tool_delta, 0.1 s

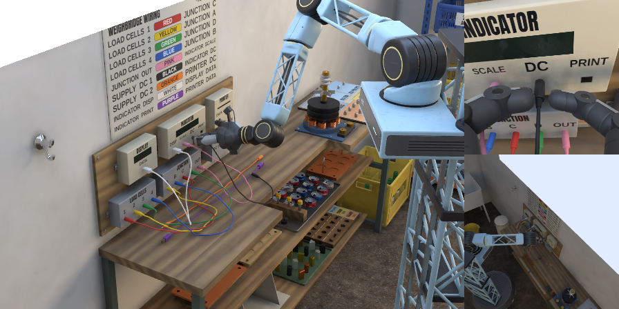R -109 1018 2139, -86 27 44, 49 17 85, 13, tips 0 -19 158, 30 124 157, 0 17 160, -30 124 157. Base. Camera 2041, 0 45 89, 100 -1 0

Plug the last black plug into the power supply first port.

R502500495500500500499t500501501i500500500m500500500r500500500 B500500500
